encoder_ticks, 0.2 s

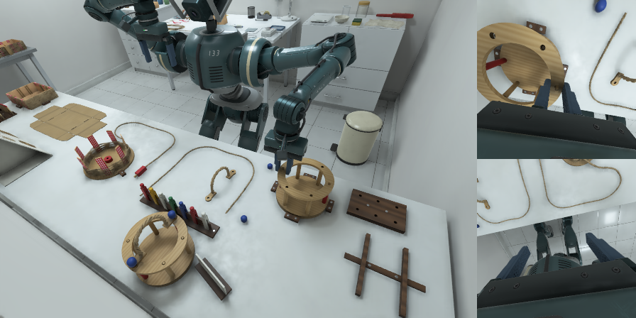R joints 140 28 -90 108 -41 98 -97, 281 -66 1105, 0 0 -100, 0 -100 0, 110. L joints -25 111 19 98 108 -80 13, 409 461 884, 0 -1 -100, -2 -100 1, 23. Torso joints 265. Base. Camera 893 604 1407, -61 -38 -69, -47 88 -7
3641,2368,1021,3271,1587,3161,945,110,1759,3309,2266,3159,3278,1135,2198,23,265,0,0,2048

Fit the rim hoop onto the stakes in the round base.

3641,2368,1022,3271,1587,3161,945,110,1749,3306,2264,3163,3272,1148,2200,0,265,0,0,2048
